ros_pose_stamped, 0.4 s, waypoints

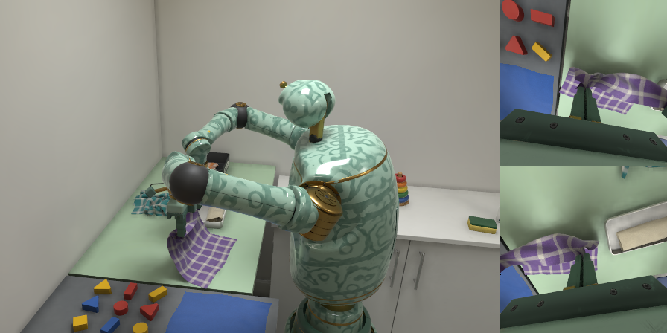R 477 -81 139, -1 -1 -100, 1 -100 1, 2. L 480 99 142, 0 0 -100, 1 -100 0, 2. Base. Camera 128 1188 857, 13 -91 -40, -99 -15 3
right_pose: {position: {x: 0.4773, y: -0.0808, z: 0.1386}, orientation: {x: 1.000, y: 0.004, z: -0.006, w: 0.005}}
right_gripper: {position: 0.0022}
left_pose: {position: {x: 0.4795, y: 0.0990, z: 0.1417}, orientation: {x: -1.000, y: -0.003, z: -0.001, w: 0.000}}
left_gripper: {position: 0.0019}
base: {forward: 0.0000, left: 0.0000, turn_left: 0.000}

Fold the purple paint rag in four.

right_pose: {position: {x: 0.5378, y: -0.0803, z: 0.1003}, orientation: {x: 1.000, y: 0.004, z: -0.001, w: 0.002}}
right_gripper: {position: 0.0000}
left_pose: {position: {x: 0.5400, y: 0.0995, z: 0.1038}, orientation: {x: -1.000, y: -0.003, z: -0.004, w: 0.000}}
left_gripper: {position: 0.0018}
base: {forward: 0.0003, left: 0.0000, turn_left: 0.000}
